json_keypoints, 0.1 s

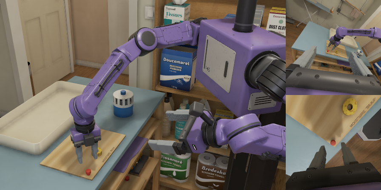R 602 -6 87, 0 0 -100, -98 -19 0, 44. L 432 285 363, 60 -73 -33, -67 -68 29, 94. Base. Camera 679 895 805, -26 -85 -46, -96 29 2
{"right": {"points": [602.2, -5.9, 207.3, 634.1, -0.3, 87.3, 570.8, -12.3, 87.2]}, "left": {"points": [360.6, 372.6, 401.8, 393.8, 245.9, 379.5, 470.6, 323.3, 346.1]}, "base": [0.0, 0.0, 0.000]}

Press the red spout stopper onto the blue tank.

{"right": {"points": [604.6, -6.9, 169.1, 636.5, -0.5, 49.2, 573.2, -12.4, 49.0]}, "left": {"points": [360.9, 372.6, 401.7, 394.2, 245.9, 379.4, 471.0, 323.3, 346.0]}, "base": [0.1, 0.0, 0.001]}
